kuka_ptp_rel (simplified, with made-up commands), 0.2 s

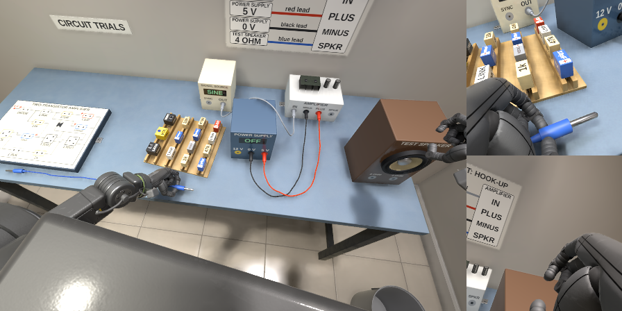R joints 18 95 -39 137 -4 -37 118, 478 -292 1106, 54 31 -78, 84 -21 50, 13, tips 14 21 91, 14 58 91, 6 37 62, -8 34 55, -18 33 50. L joints -32 45 -3 116 -136 34 -146, 342 261 821, 0 -48 -88, -99 -12 6, 3, tips 15 -27 90, 15 -48 91, 6 -38 53, -8 -35 48, -18 -34 43. Torso joints 809. Base. Head 16 58. Camera 117 19 1465, 51 14 -85, 27 -96 0

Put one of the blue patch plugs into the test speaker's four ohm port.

R: PTP_REL {A1 -0.01, A2 -0.04, A3 0.03, A4 -0.01, A5 0.06, A6 -0.01, A7 -0.08}
R: GRIP(12.8)
L: PTP_REL {A1 7.95, A2 -2.67, A3 -3.35, A4 3.52, A5 -2.72, A6 15.12, A7 8.74}
L: GRIP(0.0)
